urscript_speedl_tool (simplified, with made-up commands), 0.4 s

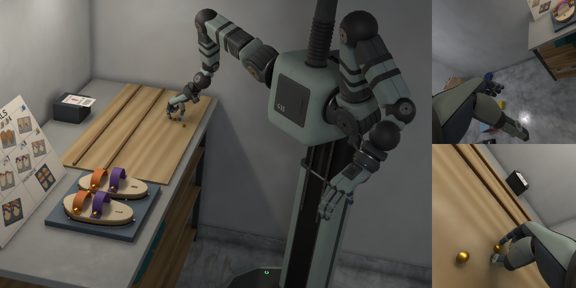R -76 1030 2088, -1 100 -1, -98 0 19, 13, tips 13 21 104, 13 58 105, 5 36 62, -9 34 55. L 357 754 1121, 0 100 1, 83 -1 56, 81, tips 13 10 103, 18 -89 104, 3 -90 105, -11 -90 102. Base. Camera 1051, 4 48 88, 100 -9 0

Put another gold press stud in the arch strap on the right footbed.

right: speedl(in_tool([0.002, 0.000, 0.002, 0.01, 0.00, 0.00]), a=5)
right: rq_move(255)
right: set_thumb([0.002, 0.023, -0.005])
right: set_index([0.003, -0.021, -0.005])
right: set_middle([0.000, -0.001, -0.005])
right: set_ring([0.000, 0.000, -0.004])
left: speedl(in_tool([-0.002, 0.000, 0.001, 0.00, 0.00, 0.00]), a=5)
left: rq_move(0)
left: set_thumb([0.000, 0.000, 0.000])
left: set_index([0.000, 0.000, 0.000])
left: set_middle([0.000, 0.000, 0.000])
left: set_ring([0.000, 0.000, 0.000])
set_base([0.000, 0.000, 0.000])
